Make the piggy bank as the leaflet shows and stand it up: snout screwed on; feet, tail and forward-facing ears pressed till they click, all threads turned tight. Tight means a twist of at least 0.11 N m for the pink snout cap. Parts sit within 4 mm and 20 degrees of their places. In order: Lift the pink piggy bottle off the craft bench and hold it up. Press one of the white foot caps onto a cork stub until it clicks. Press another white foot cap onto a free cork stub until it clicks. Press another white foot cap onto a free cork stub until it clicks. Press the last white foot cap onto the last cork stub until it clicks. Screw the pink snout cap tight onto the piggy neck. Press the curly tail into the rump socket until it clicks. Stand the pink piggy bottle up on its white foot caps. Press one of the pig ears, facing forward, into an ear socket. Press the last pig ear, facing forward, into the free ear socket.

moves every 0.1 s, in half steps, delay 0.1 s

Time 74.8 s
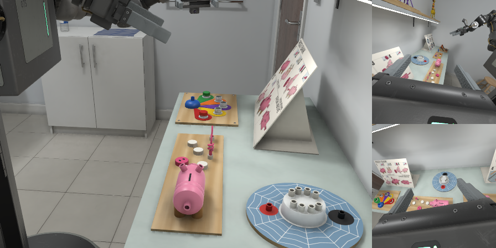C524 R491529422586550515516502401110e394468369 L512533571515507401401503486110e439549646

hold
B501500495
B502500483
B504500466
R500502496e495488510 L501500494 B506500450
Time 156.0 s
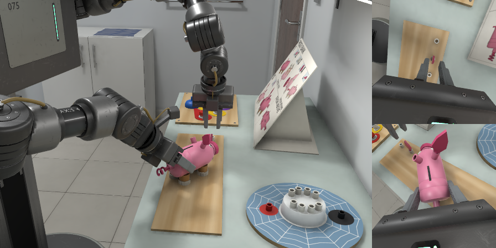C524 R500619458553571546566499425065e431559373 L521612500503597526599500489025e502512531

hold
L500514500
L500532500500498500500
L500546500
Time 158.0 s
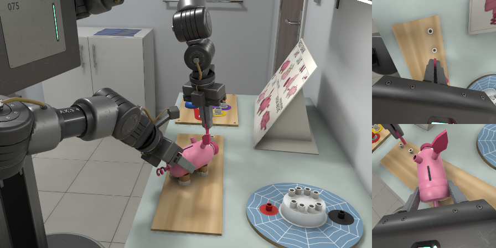C524 R500619458554571546566499425065e431559373 L517609495515599508580493441004e503507538

L473476465486594478500
L473476465490592473500
L474474467494592468500
L474474467498590463500e497482514
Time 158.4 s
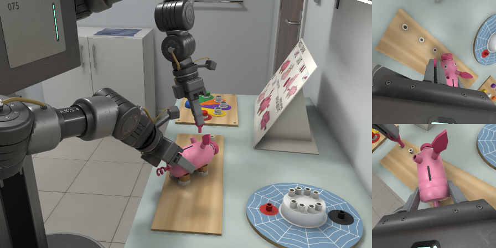C524 R500619458554571546566499425065e431559373 L511603487529594484522477405004e502501545

L474474467499588458500e496486509
L474474467501584454500e498494504
L474474467504580450500e502504503
L480486468505568452500e507520500
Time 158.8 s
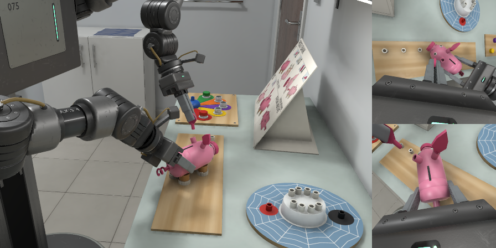C524 R500619458554571546566499425065e431559373 L505598480541583462455482412004e502498547

L489500471505552459500e518550510
L498510478504534473500e519556514
L503514486503518486500
L502512492
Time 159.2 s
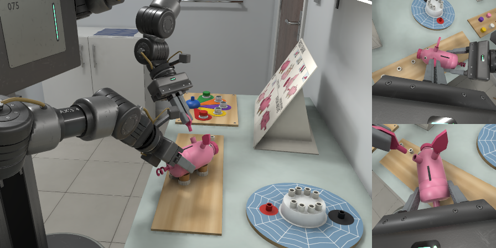C524 R500619458553571546566499425065e431559373 L503598475546574450426500432004e504505548

L501504497499502498500
hold
L500500500
hold
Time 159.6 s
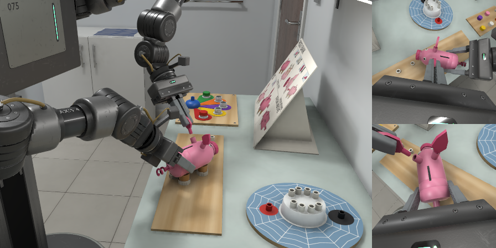C524 R500619458554571546566499425065e431559373 L503599474546573449425501434004e505508549

hold
L502506496
L504514495500498500500
L506518494
L507518493
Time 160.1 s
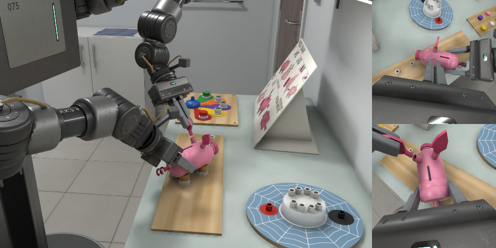C524 R500619458553571546566499425065e431559373 L504600474546573449425501433004e505510548

L507520493
L507520493
L506518494
L506518494
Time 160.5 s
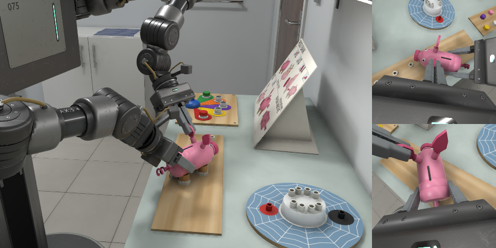C524 R500619458553571546566499425065e431559373 L505604472546573449426501433004e506514547

L505520492501500502500
L506524491502500503500
hold
L506522494
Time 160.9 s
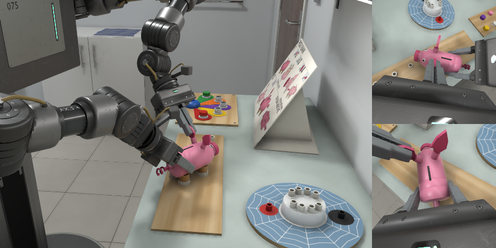C524 R500619458554571545565499424065e431559373 L505604472547572449426501433004e506515548

L502514496
L500506500501500502500
L498500501
L497496502
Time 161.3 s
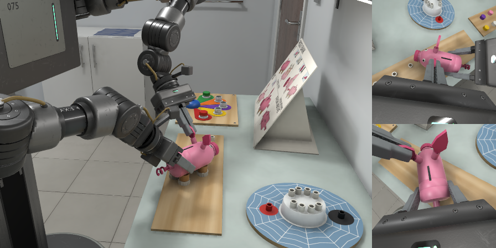C524 R500619458554571545565499424065e431559373 L505604472546572449425501433004e506515548

hold
hold
hold
R500502500501500502521 L498498501500500500521
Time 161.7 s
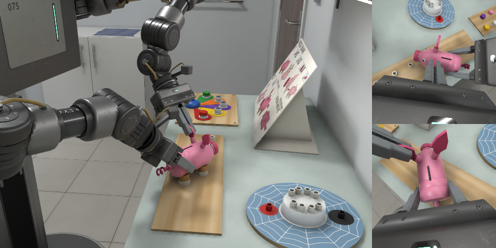C524 R500619458554570547566499425065e430559373 L505604472546573449426501433004e506514548

hold
hold
hold
hold
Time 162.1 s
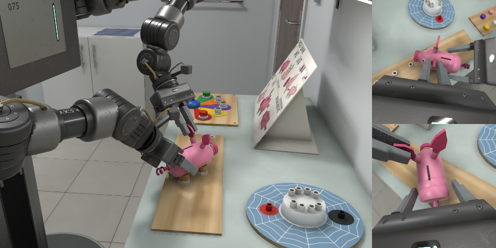C524 R499619458553571547567500425086e430559373 L505604472546573450426501433024e506514548

L500500500
R496494498 L497492502
R489484490 L493480507
R476466477 L486462519e492456505
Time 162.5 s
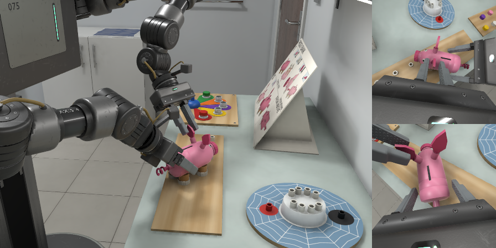C524 R499619458553571547567500425086e430559372 L505602473546573449426501433025e506513548

R459448465 L480442536e486434516
R447436458 L478432552e483426537
R440436455 L482434568e483434558
R444442460 L487446572500500500500e484448572
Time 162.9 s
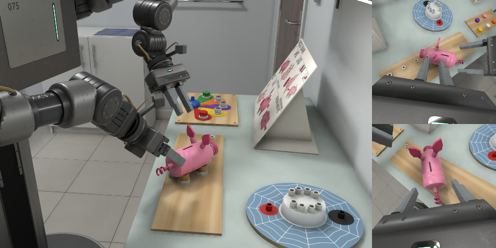C524 R490607451553570547566500425086e424552365 L501590481546573449425501433025e503501552

R452448466 L491456568e484458572
R464464478 L495470548
R480480487 L498484527
R491494494 L499494510
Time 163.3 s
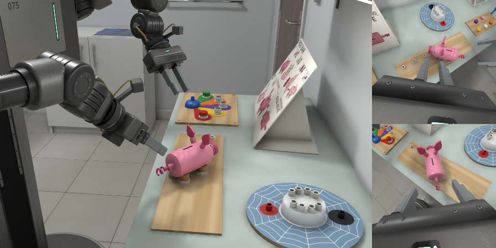C524 R480598444553571547566499425086e415543356 L499582494546573449425500433025e500492567

hold
R500500500
hold
hold
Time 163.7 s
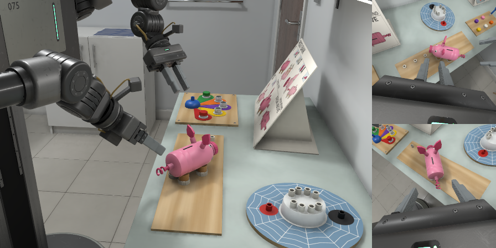C524 R480598444553571547566500425086e414543356 L499582494546573449425501433025e500492568

hold
hold
hold
hold
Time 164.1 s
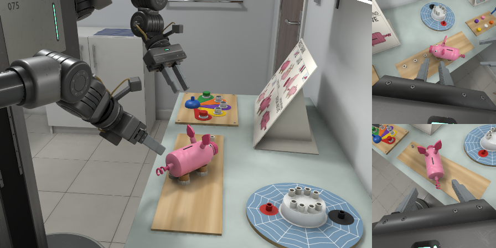C524 R480598444553571547566500425086e415543356 L499582494546573449426501433025e500492568

hold
hold
hold
hold
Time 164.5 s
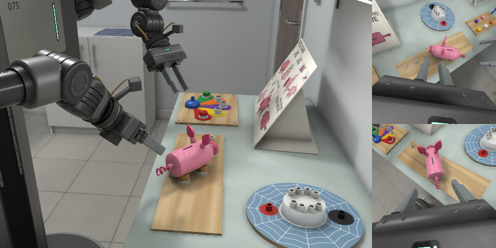C524 R480598444553571547566500425086e415543356 L499582494546573449426501433025e500492568

done
